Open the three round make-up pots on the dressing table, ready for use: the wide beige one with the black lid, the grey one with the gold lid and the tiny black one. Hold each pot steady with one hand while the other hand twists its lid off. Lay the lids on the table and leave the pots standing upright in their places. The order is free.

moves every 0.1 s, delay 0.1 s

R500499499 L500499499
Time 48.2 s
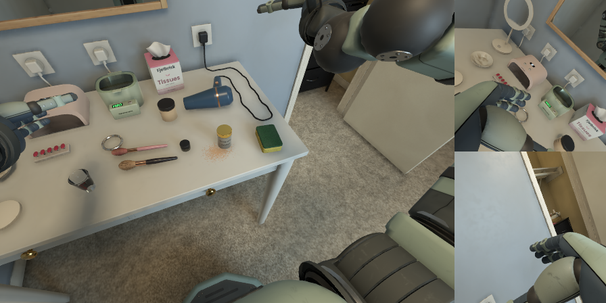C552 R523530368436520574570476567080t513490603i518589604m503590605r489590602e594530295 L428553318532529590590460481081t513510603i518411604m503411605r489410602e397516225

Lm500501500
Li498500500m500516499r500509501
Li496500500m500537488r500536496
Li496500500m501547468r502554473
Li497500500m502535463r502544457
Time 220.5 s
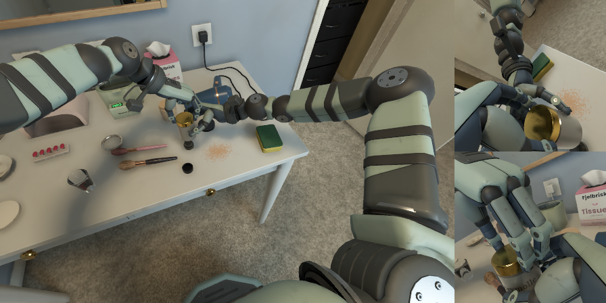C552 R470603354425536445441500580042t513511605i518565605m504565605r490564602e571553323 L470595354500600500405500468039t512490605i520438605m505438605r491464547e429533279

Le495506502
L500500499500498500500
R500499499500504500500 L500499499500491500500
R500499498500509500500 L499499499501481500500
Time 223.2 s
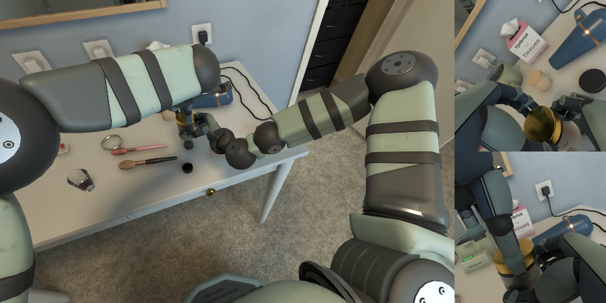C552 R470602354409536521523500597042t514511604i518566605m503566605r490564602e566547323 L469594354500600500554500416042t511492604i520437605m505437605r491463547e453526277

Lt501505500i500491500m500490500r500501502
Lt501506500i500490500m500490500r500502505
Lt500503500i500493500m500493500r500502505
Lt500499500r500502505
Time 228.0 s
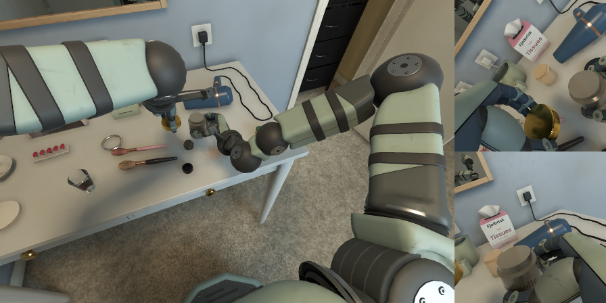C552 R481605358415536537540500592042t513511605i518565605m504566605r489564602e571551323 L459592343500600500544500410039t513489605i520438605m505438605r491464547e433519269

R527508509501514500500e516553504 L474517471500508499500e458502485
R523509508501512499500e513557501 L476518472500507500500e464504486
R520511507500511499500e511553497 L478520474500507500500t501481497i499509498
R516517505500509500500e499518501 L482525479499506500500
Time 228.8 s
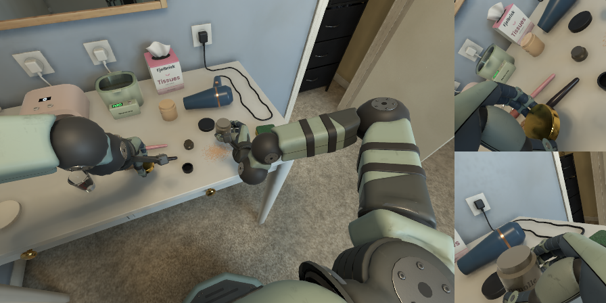C552 R496618364427536559563500578042t513511605i518565605m504565605r489564602e567564327 L444614326500600500528500404039t513489605i520438605m505438605r491464547e411527266

R501515499 L500535499
R501508499 L500525499
R501504499 L500516499
L500507499
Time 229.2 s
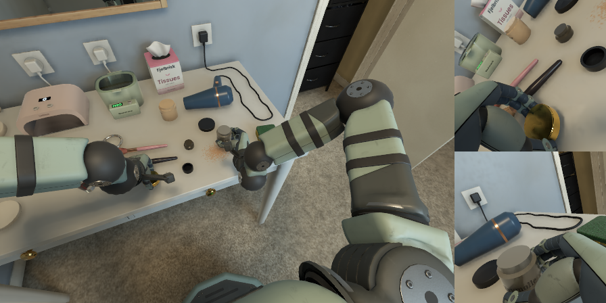C552 R496624364427536559563500578042t513510605i518565605m504565605r489564602e561561327 L444627326500600500528500404039t513489605i520438605m505438605r491464547e412534272

hold
hold
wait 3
L501499501
hold
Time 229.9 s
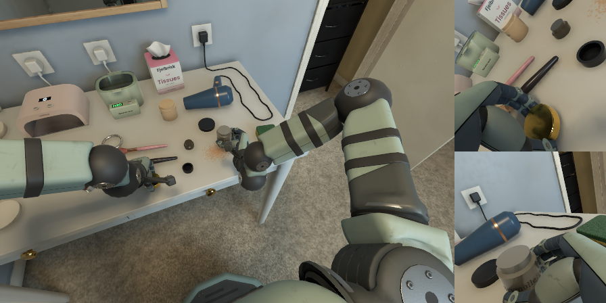C552 R497624364427536559563500578042t513510605i518565605m504565605r489564602e561561328 L444629326500600500528500404039t513489605i520438605m505438605r491464547e412534272

hold
hold
Rt500511499i499494499m500497499r500499500 L500501499
Rt500501500i500499500m500499500r500499500 L500503499
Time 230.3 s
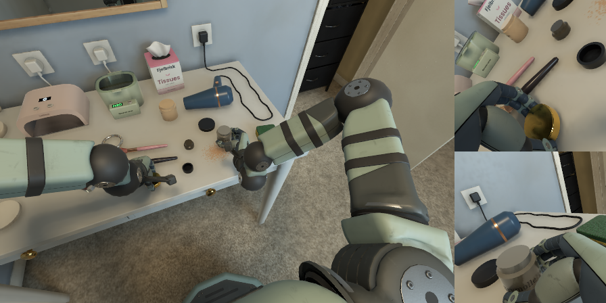C552 R497624364427536559563500578042t513510605i518565605m504565605r489564602e561561328 L444629327500600500528500404039t513489605i520438605m505438605r491464547e412534273

Rt500499500i500501500m500501500r500501500 L500505499t500481497
L500505499
Rt500501500i500501500m500501500r500502500 L500505499
Rt500499500i500502500m500502500 L500499499
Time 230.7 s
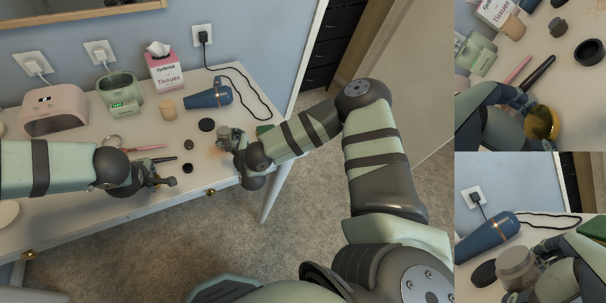C552 R497625364427536559563500578046t513508605i518566605m504567605r489565602e561562328 L444630327500600500528500404039t512489605i520438605m505438605r491464547e412535273

Rt500496500i500505500m500505500r500504500
Rt500493500i500509500m500508500r500510500
Rt500492500i500511500m500510500r500512500
Rt500493500i500509500m500509500r500511500
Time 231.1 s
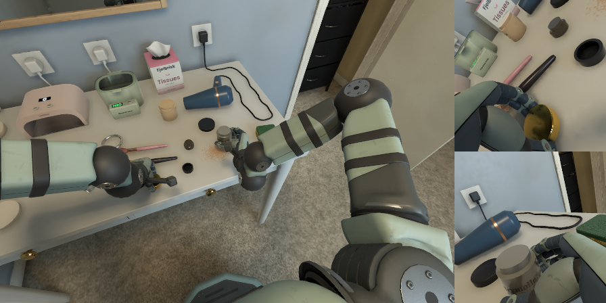C552 R497625364427536559563500578060t513502605i518575606m504575605r489574602e561561328 L444630327500600500528500404038t512489605i520438605m505438605r491464547e412535273

hold
Lt502482497
Lt501491499i499504499m500504499
Lt500501500i500499500m500500501
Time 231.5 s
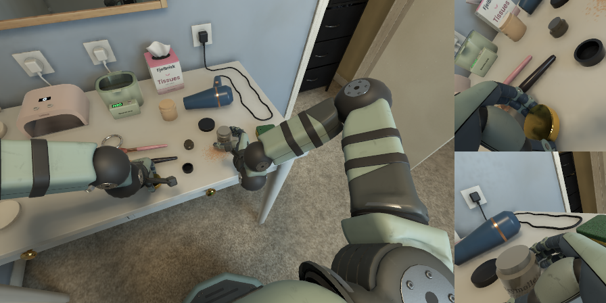C552 R497625364427536559563500578070t513498605i518580606m504580605r489581602e561561328 L444630327500600500528500404039t512489605i520438605m505438605r491464547e412535273

Lm500499500
hold
L499500499t500500499i500499500m500499499
Lt500501500i500498500m500498500
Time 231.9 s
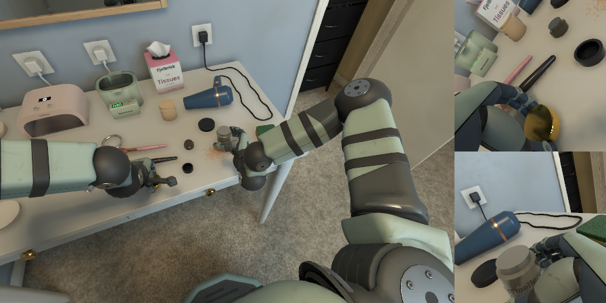C552 R497625364427536559563500578070t513498605i518580606m504580605r489581602e561561328 L444630327500600500528500404042t512491604i520436605m505436605r491464547e412535273

Lt500505500i500494500m500494500r500500501
Lt501507500i500491500m500490500r500501504
Lt501507500i500489500m500487500r500501504
Lt501504500m500492500r500501505
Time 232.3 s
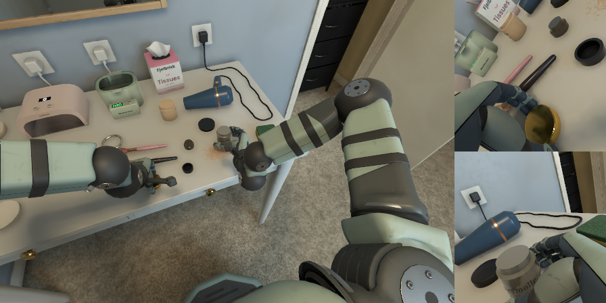C552 R497625364427536559563500578070t513498605i518580606m504580605r489581602e561561328 L444630327500600500528500404058t512497604i520427605m505426605r491465550e412535273

Lt500501500r500501504
Lr500501504
hold
hold
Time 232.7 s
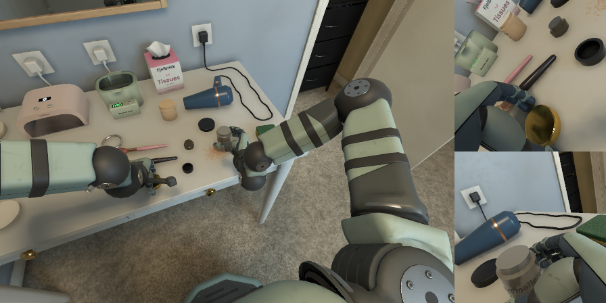C552 R497625364427536559563500578070t513498605i518580606m504580605r489581602e561561328 L444630327500600500528500404063t512498604i520423605m505423605r491466555e412535273

R502497497 L500495499
R504495495 L500490498
R509491491 L500480498
R512488487 L500470499501501500500
R514482486 L500458499502501500500
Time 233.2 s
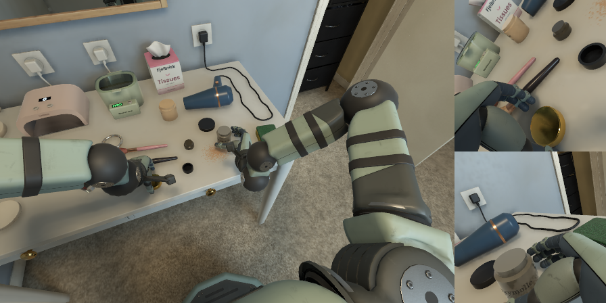C552 R499623362427536559563500578070t513498605i518580606m504580605r489581602e566562326 L444626326500600500528500404063t512498604i520423605m505423605r491466555e412532271

R513477486500501500500 L497451497503500501500
R510472488 L492453494507500502500
R507470492 L486460492512500504500e489484472
R503469494 L483467490515500504500e487490474
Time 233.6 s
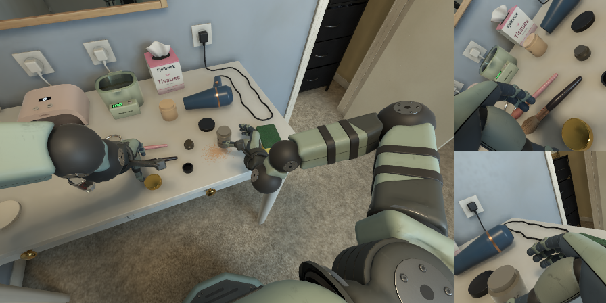C552 R504614358428536560564500577070t513498605i518580606m504580605r489581602e584570319 L442607326499600506528506404063t512498604i520423605m505423605r491466555e410522260

R501470496e528527476 L479474489517499505500e486494476
R501470497501499500500e517528481 L478480488518499505500e487497479
R501474498e507522490 L481485490516500505500
R501481499e500511497 L486490492512500504500
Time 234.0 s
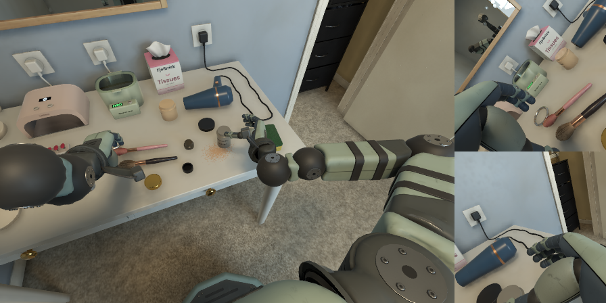C552 R506602356428536559564500577070t513498605i518580606m504580605r489581602e596582309 L434596323492595530527531409063t512498604i520423605m505423605r491466555e405519250

R500489499 L492495495507500502500
L497498498503500501500
hold
hold
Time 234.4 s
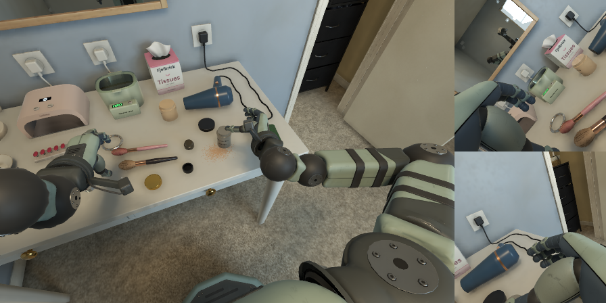C552 R506597356428536559563500577070t513498605i518580606m504580605r489581602e597585308 L430593321488591541525542413063t512498604i520423605m505423605r491466555e403519247

R500499499
hold
hold
L500500498
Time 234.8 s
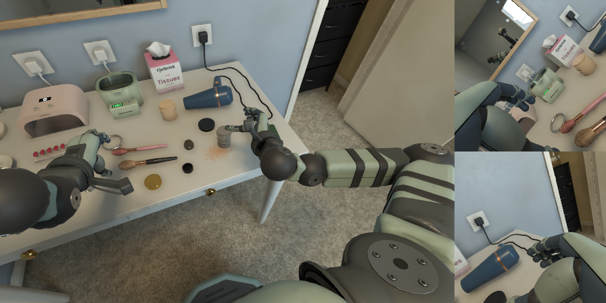C552 R506597356428536559563500577070t513498605i518580606m504580605r489581602e597585308 L430593321488591541525542413063t512498604i520423605m505423605r491466555e403519247

hold
hold
hold
hold
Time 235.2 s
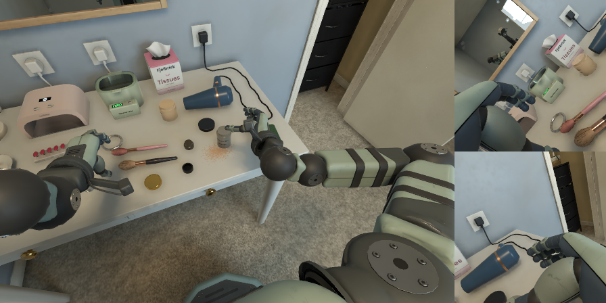C552 R506597356428536559563500577070t513498605i518580606m504580605r489581602e597585308 L430593321488591541525542413063t512498604i520423605m505423605r491466555e403519247

hold
hold
hold
hold
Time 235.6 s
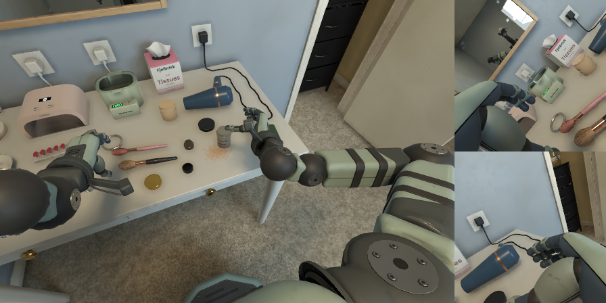C552 R506597356428536559563500577070t513498605i518580606m504580605r489581602e597585308 L430593321488591541525542413063t512498604i520423605m505423605r491466555e403519247

done
